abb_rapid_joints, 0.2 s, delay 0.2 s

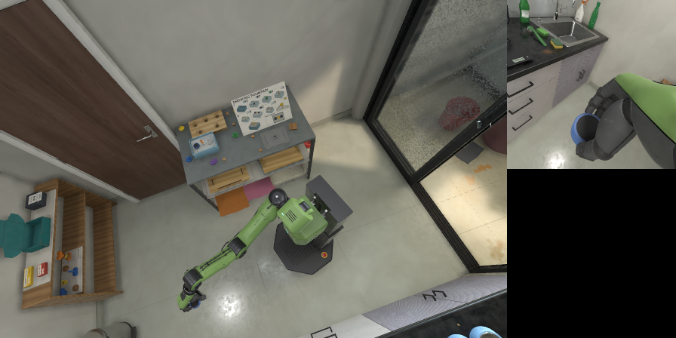R joints 81 -14 58 -100 15, 711 10 1186, 1 20 -98, 100 2 2, 43, tips 15 15 125, 24 73 126, 6 74 125, -10 44 56. Torso joints 655. Base. Camera 240 191 2447, -11 -43 -90, -82 54 -16
MoveAbsJ [81.2,-13.7,58.0,-99.9,15.3], vmax, fine, tool0;
g_MoveTo 43.1;
Set_thumb [14.9,15.3,124.5];
Set_index [23.7,73.2,125.6];
Set_middle [5.9,73.7,125.1];
Set_ring [-10.1,43.5,55.8];
Set_torso [654.7];
Set_base [0.0,0.0,0.0];

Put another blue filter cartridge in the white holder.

MoveAbsJ [81.2,-13.7,58.2,-100.0,15.2], vmax, fine, tool0;
g_MoveTo 28.2;
Set_thumb [16.2,38.6,120.4];
Set_index [22.4,61.6,123.3];
Set_middle [5.7,62.1,121.4];
Set_ring [-10.1,43.6,55.8];
Set_base [99.3,-3.5,-4.2];
